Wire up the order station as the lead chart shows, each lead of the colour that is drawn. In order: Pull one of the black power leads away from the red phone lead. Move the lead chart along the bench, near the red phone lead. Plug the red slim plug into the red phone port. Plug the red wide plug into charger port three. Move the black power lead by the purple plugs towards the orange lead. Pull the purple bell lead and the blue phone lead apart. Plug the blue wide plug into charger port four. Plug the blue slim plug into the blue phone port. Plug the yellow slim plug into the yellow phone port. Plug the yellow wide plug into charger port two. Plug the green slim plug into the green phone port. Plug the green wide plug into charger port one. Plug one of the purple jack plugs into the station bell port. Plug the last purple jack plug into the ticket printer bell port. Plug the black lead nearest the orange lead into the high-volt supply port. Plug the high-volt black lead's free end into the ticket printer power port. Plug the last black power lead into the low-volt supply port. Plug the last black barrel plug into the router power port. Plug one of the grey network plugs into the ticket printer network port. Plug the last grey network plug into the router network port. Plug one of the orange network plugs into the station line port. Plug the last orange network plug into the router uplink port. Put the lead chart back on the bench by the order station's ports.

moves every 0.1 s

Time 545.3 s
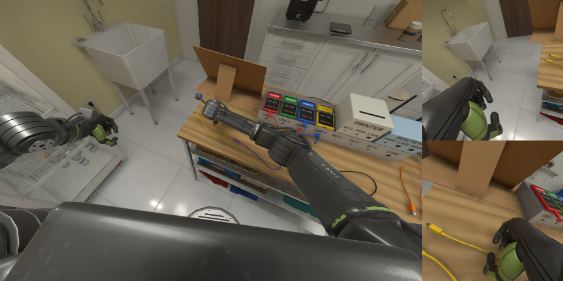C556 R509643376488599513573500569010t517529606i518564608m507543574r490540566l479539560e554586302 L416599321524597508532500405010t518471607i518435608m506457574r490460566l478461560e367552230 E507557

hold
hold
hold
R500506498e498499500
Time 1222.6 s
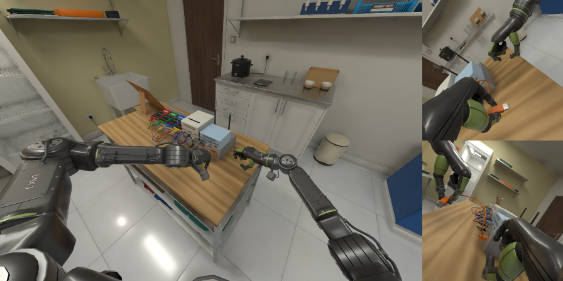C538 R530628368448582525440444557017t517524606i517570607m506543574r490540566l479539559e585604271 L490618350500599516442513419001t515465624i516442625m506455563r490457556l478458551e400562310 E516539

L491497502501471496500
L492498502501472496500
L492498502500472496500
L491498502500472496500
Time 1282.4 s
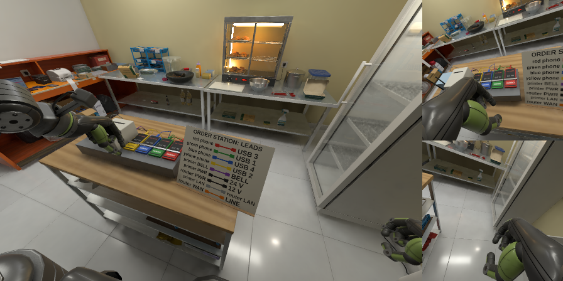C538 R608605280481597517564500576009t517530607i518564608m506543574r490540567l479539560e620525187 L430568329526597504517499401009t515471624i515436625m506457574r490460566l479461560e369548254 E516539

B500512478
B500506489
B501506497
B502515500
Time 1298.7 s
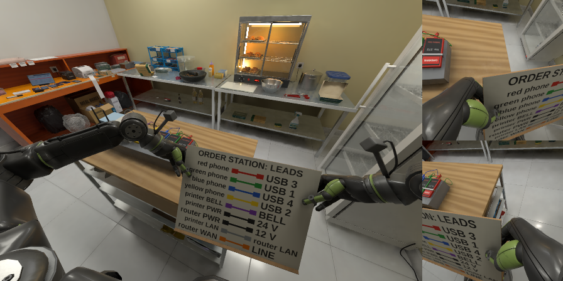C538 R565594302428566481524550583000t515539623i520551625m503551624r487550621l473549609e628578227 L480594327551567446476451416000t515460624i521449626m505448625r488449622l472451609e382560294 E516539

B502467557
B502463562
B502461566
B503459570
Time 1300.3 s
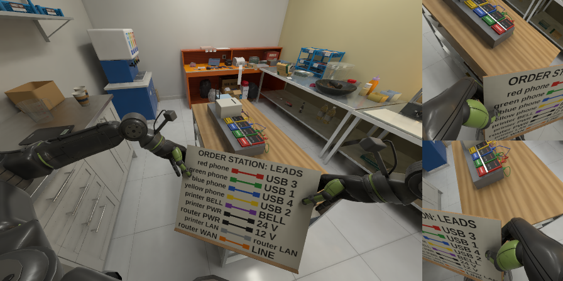C538 R565594302428567481524550583000t515539623i520551625m504551625r487550621l473549609e627578228 L480594327551567446476451416000t515460624i521449626m505448625r488449621l472451609e382560294 E516539

B503456574
B503458571
R499499500500500500500 B503460567
B502463562
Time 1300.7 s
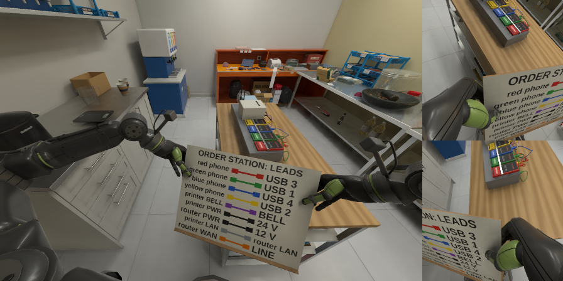C538 R565594302428566481524550583000t515539623i520551625m504551625r487550621l473549609e627578228 L480594327551567446476451416000t515460624i521449626m505448625r488449621l472451609e382560294 E516539

B502466558
B502470553
B501473547
B501476540
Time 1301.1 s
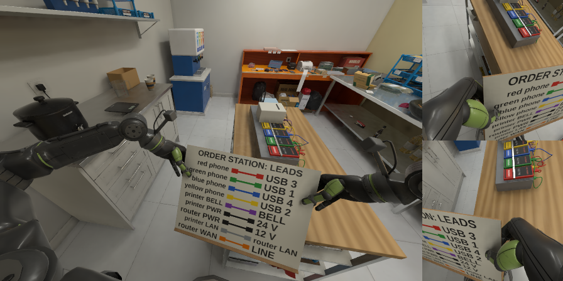C538 R565594302428566481524550583000t515539623i520551625m504551625r487550621l473549609e627578227 L480594327551567446477451416000t515460624i521449626m505448625r488449621l472451609e382560294 E516539

B501479534
B500483528
Rt503529486i499479490m500493496 B500487521
B500492514
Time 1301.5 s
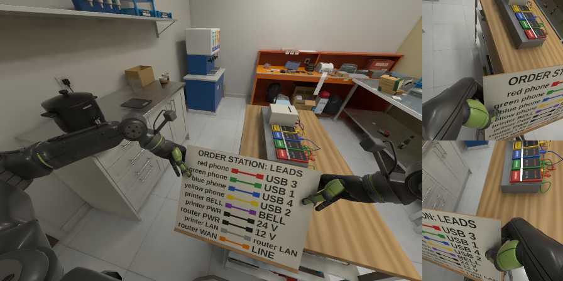C538 R565594302428566481524550583000t515539623i520551625m504551625r487550621l473549609e627578227 L479594327551567446477451416000t515460624i521449626m505448625r488449621l472451609e381560293 E516539

B500496508
B500497503
B500494500
Lt504468484i497525488m500505498 B500489499
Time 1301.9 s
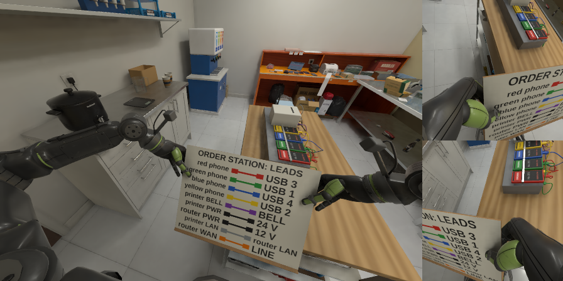C538 R565594302428567481524550583000t515539624i520551626m503551625r487550621l473549609e628578227 L480594326552567446476451416000t515460624i521449626m505448625r488449622l472451609e383560293 E516539

B500482500
B500475500
B500469500
B500464500
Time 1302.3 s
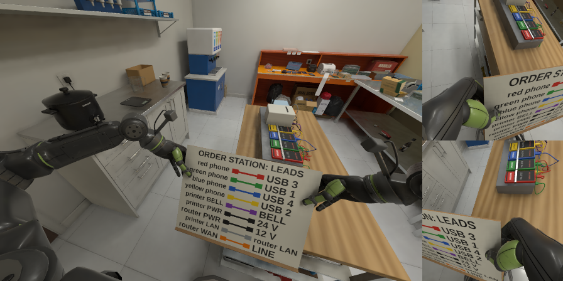C538 R566594302428567481524550583000t515539624i520550626m503551625r487550621l473549609e628578227 L480594326551567446476451416000t515461624i522449626m504448625r488449622l472451609e383560293 E516539

B500459500
B500454500
B500450500
R501499498 B500446500
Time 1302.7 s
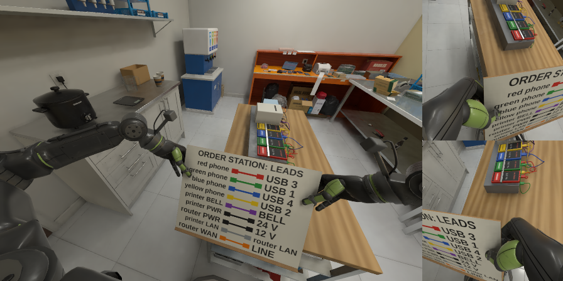C538 R565594302428567481524550583000t515539624i520550626m503551625r487550621l473549609e628578227 L480594326551567446476451416000t515461624i522449626m504448625r488449621l472451609e383560293 E516539

B500442500
B500439500
B500437500
B500435500
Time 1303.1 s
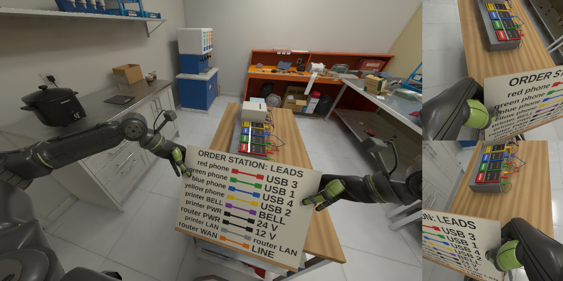C538 R565594302428566481524550583000t515539624i520550626m503551625r487550621l473549609e628578227 L480594326551567446476451416000t515461624i522449626m504448625r488449621l472451609e382560293 E516539

B500434500
B500434500
B500433501
B500434501
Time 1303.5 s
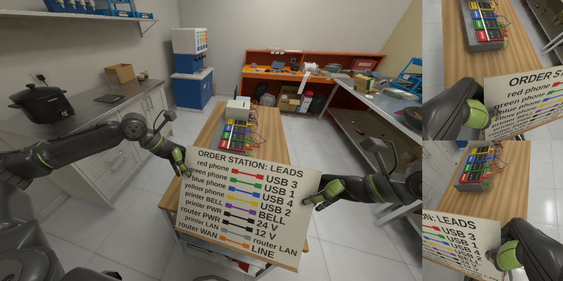C538 R565594302428566481524550583000t515539624i520550626m503551625r487550621l473549609e628578227 L480594326551567446476451416000t515461624i522449626m504448625r488449621l472451609e382560293 E516539

B500436500
B500437500
B500440500
B500443500
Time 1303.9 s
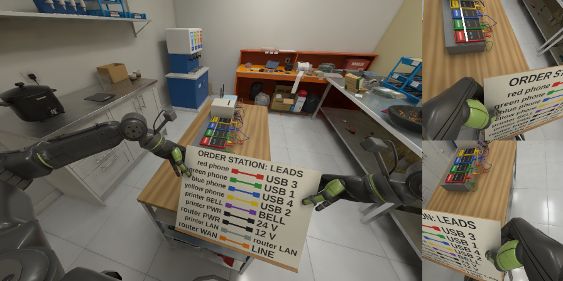C538 R565594302428566481524550583000t515539624i520550626m503551625r487550621l473549609e627578227 L480594326551567446477451416000t515461624i522449626m504448625r488449621l472451609e382560293 E516539

B500446500
B500451500
B500455500
B500460500
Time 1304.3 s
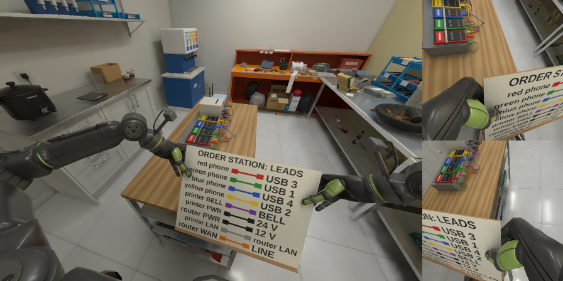C538 R565594302427566481524550583000t515539624i520550626m503551625r487550621l473549609e627578227 L479594326551567446477451416000t515461624i522449626m504449625r488449621l472451609e381560294 E516539

B500466500
B500471500
B500477500
B500483500
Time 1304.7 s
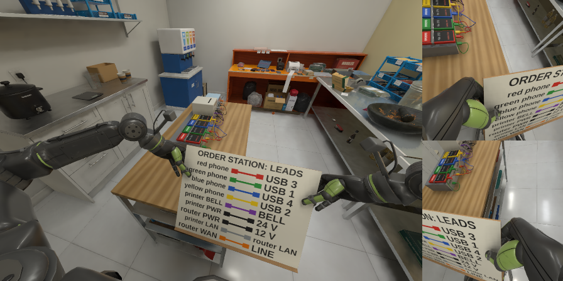C538 R565594302427566481524550583000t515539624i520550626m503551625r487550621l473549609e627578227 L479594327551567446477451416000t515461624i522449626m504449625r488449621l472451609e381560293 E516539

B500489500
hold
B500498503
B500495509
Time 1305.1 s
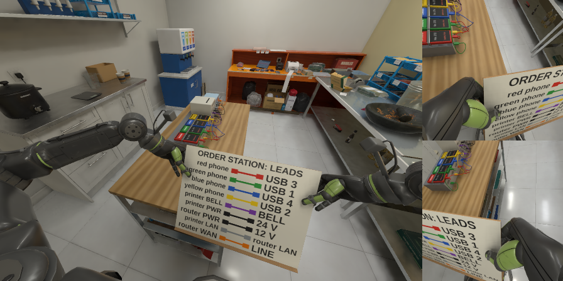C538 R565594302428566481524550583000t515539624i520550626m503551625r487550621l473549609e627578227 L479594327551567446477451416000t515461624i522449626m504449625r488449621l472451609e382560293 E516539

B500491516
B500487522
B501483529
B501480535
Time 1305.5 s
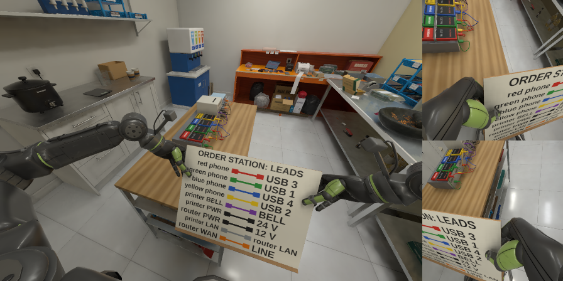C538 R565594302428567481524550583000t515539624i520550626m503551625r487550621l473549609e628578227 L480594326551567446476451416000t515461624i522449626m504448625r488449621l472451609e383560294 E516539

B501477541
B501473548
B501469553
B502467558
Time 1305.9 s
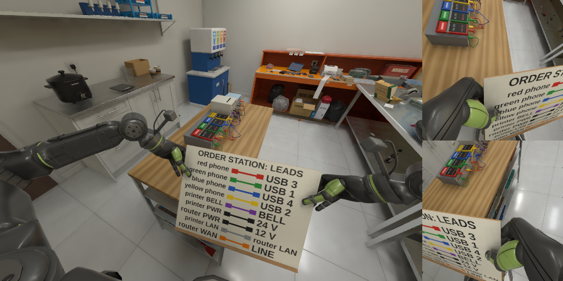C538 R565594302428566481524550583000t515539624i520550626m503551625r487550621l473549609e628578227 L480594326551567446476451416000t515461624i522449626m504449625r488449621l472451609e383560293 E516539

B502464563
B502462567
B503460571
B503458574
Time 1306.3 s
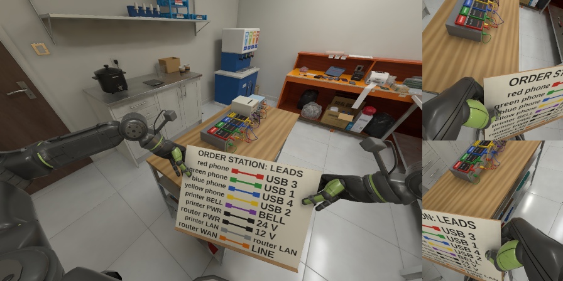C538 R565594302428566481524550583000t515539624i520550626m503551625r487550621l473549609e628578228 L480594327551567446476451416000t515461624i522449626m504448625r488449621l472451609e382560294 E516539

B503456577
B503454580
B504453582
Li497525487 B504453582
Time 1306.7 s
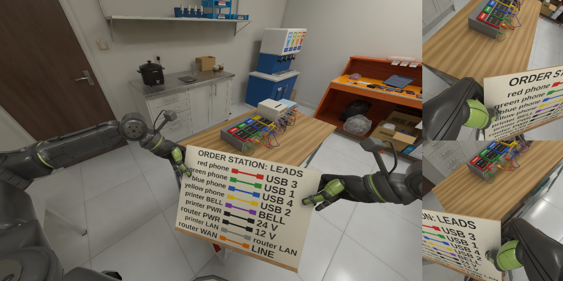C538 R565594302428566481524550583000t515539624i520550626m503551625r487550621l473549609e628578228 L480594327551567446476451416000t515461624i522449626m504448625r488449621l472451609e382560294 E516539

B504453584
B504452585
Rt502529486i498479489m502493496r501496498 B503453583
B503453582
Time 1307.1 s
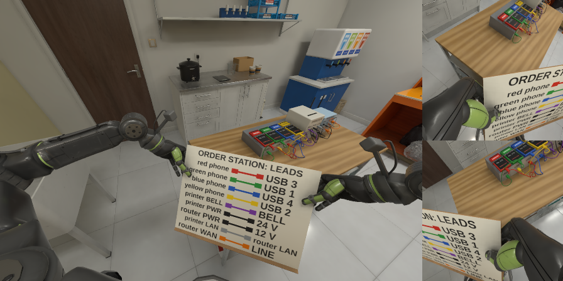C538 R565594302428566481524550583000t515539624i521550626m503551625r487550621l473549609e627578227 L480594327551567446476451416000t515461624i521449626m504448625r488449621l472451609e382560294 E516539

B503453582
B504455579
B503457577
B503458574
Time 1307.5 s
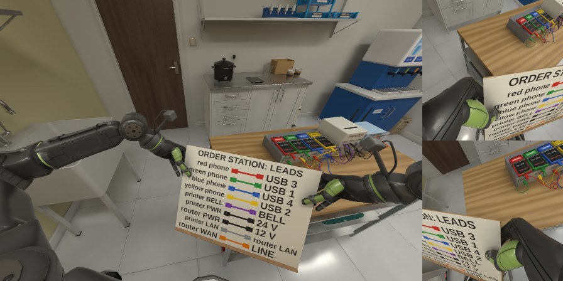C538 R565594302428566481524550583000t515538624i522550625m505551624r487550621l473549609e627578228 L480594327551567446476451416000t515461624i521449626m504448625r488449622l472451609e382560294 E516539

B503460570
B503462566
B502465561
B501468557
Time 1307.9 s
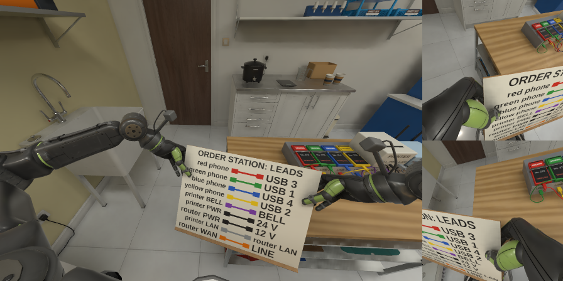C538 R565594302428566481524550583000t515538624i522550625m505551624r487550621l473549609e627578228 L480594327551567446476451416000t515461624i521449626m504448625r488449622l472451609e382560294 E516539

B501470552
B501474546
B501477540
B501481534
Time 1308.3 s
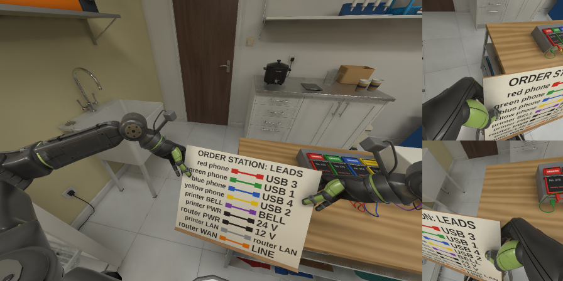C538 R565594302428566481524550583000t515538624i522550625m505551624r487550621l473549609e627578227 L480594327551567446476451416000t515461624i521449626m504448625r488449622l472451609e382560294 E516539

B501484528
B500488521
B500492514
B500496507
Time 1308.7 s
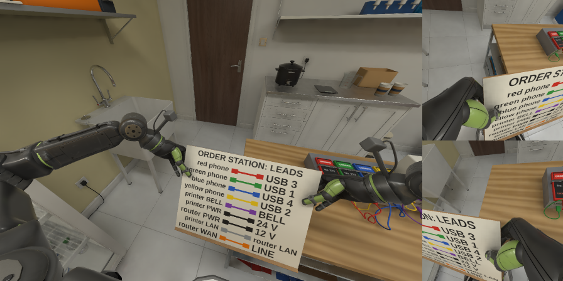C538 R565594302428566481524550583000t515538624i522550625m505551624r487550621l473549609e627578227 L479594326551567446476451416000t515461624i521449626m504448625r488449622l472451609e381560293 E516539

hold
hold
hold
Rt503529486m500494497r501495498
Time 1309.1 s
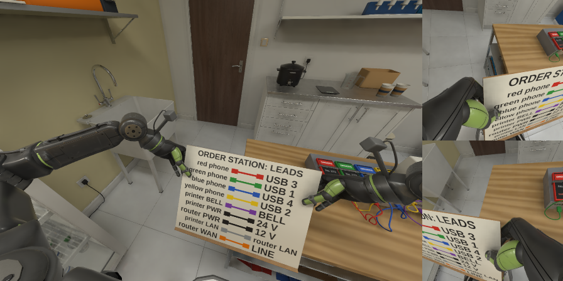C538 R565594302428566481524550583000t515538624i522550625m505551624r487550621l473549609e628578227 L480594326551567446476451416000t515461624i521449626m504448625r488449622l472451609e382560293 E516539

hold
hold
B500499500
B500495500
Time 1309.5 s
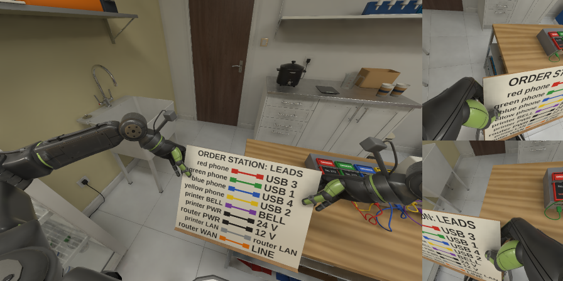C538 R565594302428566481524550583000t515538624i522550625m505551625r488550622l473549609e628578227 L480594326551567446476451416000t515461624i521449626m504448625r488449622l472451609e382560293 E516539

B500489500
B500483500
B499477500
B499472500
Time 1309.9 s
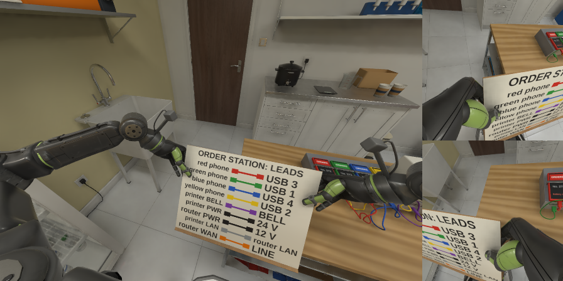C538 R566594302428567481524550583000t515538624i522550625m505551625r488550622l473549609e629578226 L480594326551567446476451416000t515461624i521449626m504448625r488449622l472451609e383560293 E516539

B500467500
B500462499
B499457499
B499453500
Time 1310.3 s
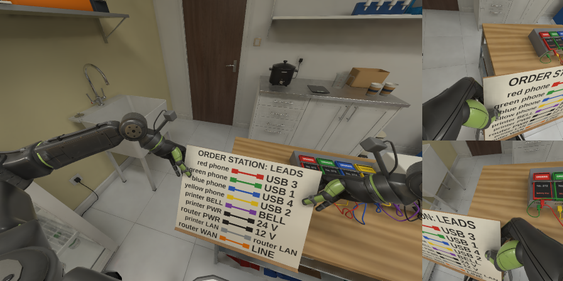C538 R565594302428567481524550583000t515538624i522550625m505551625r488550622l473549609e628578227 L480594326551567446476451416000t515461624i521449626m504448625r488449622l472451609e383560293 E516539

B499449500
B499445499
B499442499
B499439500
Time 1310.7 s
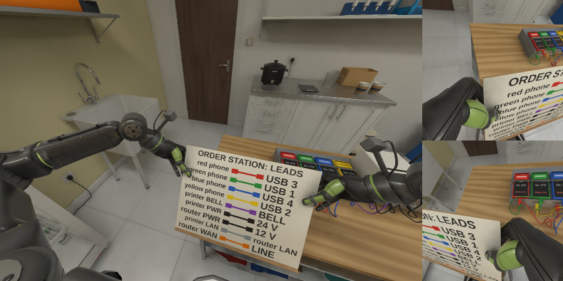C538 R565594302428567481524550583000t515538624i522550625m505551625r488550622l473549609e628578227 L480594326551567446476451416000t515461624i521449626m504448625r488449622l472451609e383560293 E516539

B499437500
B499435499
B499434499
B499433500
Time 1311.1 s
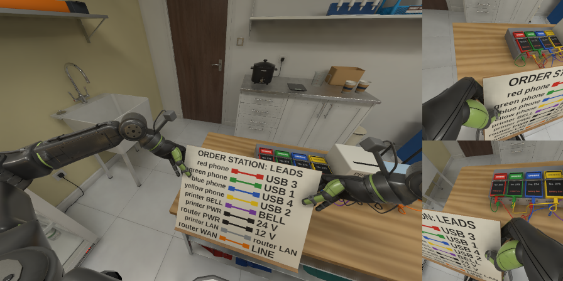C538 R565594302428567481524550583000t515538624i522550625m505551625r488550622l473549609e628578227 L480594326551567446476451416000t515461624i521449626m504448625r488449622l472451609e382560293 E516539

B499432500
B499432499
Lt503468484i497526486r500505498 B498433499
B498434500
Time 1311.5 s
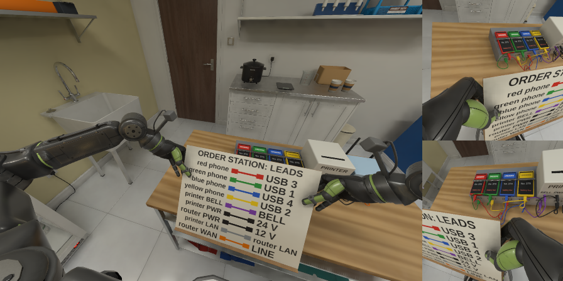C538 R565594302428566481524550583000t515538624i522550625m505551625r488550622l473549609e627578227 L480594326551567446476451416000t515461624i521449626m504448625r488449622l472451609e382560293 E516539

B499436500
B499438499
B499440499
B499443500
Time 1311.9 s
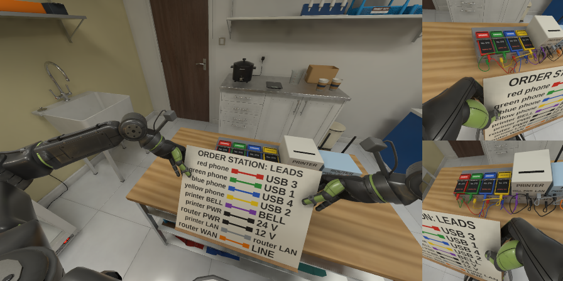C538 R565594302428566481524550583000t515538624i522550625m505551625r488550622l473549609e627578227 L480594327551567446477451416000t515461624i522449626m504448625r487449622l472451609e382560293 E516539

Rt504529486r501494497 B499447500
B499450499
B499454499
B500459500
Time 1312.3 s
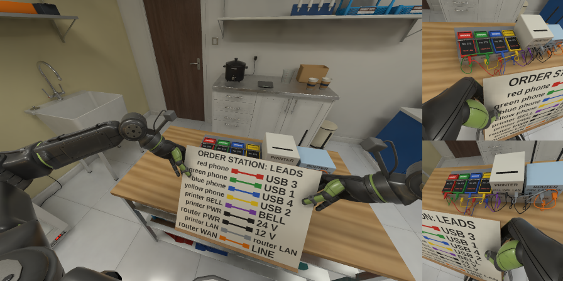C538 R565594302428566481524550583000t516538624i522550625m505551625r487550622l473549609e627578227 L479594327551567446477451416000t515461624i522449626m504448625r487449622l472451609e381560294 E516539

Lr502506497 B500464500
B499470500
B499475500
B500480500
